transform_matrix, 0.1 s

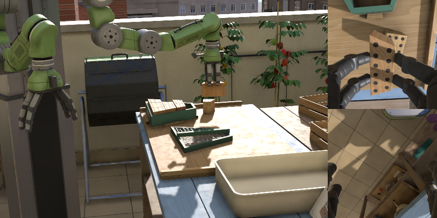R 397 -230 229, 0 0 -100, 0 100 0, 126, tips 18 -74 147, 18 74 147, -18 74 147, -18 -74 147. L 240 671 162, 1 0 -100, -74 67 -1, 29, tips 18 22 146, 18 -23 146, -18 -23 146, -18 22 146. Base. Camera 1564 -885 613, -70 66 -27, 69 72 -3
right matrix: -1.000 0.000 -0.003 0.397 0.000 1.000 -0.002 -0.230 0.003 -0.002 -1.000 0.229; gripper: 0.126; thumb: 0.018 -0.074 0.147; index: 0.018 0.074 0.147; middle: -0.018 0.074 0.147; ring: -0.018 -0.074 0.147
left matrix: -0.671 -0.742 0.011 0.240 -0.742 0.671 -0.001 0.671 -0.007 -0.009 -1.000 0.162; gripper: 0.029; thumb: 0.018 0.022 0.146; index: 0.018 -0.023 0.146; middle: -0.018 -0.023 0.146; ring: -0.018 0.022 0.146
base: 0.000 0.000 0.000

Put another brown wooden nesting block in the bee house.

right matrix: -1.000 0.000 -0.001 0.397 0.000 1.000 -0.002 -0.230 0.001 -0.002 -1.000 0.229
left matrix: -0.888 -0.460 0.001 0.227 -0.460 0.888 -0.015 0.647 0.006 -0.013 -1.000 0.162; gripper: 0.014; thumb: 0.018 0.005 0.140; index: 0.018 0.002 0.136; middle: -0.018 0.000 0.136; ring: -0.018 -0.002 0.136
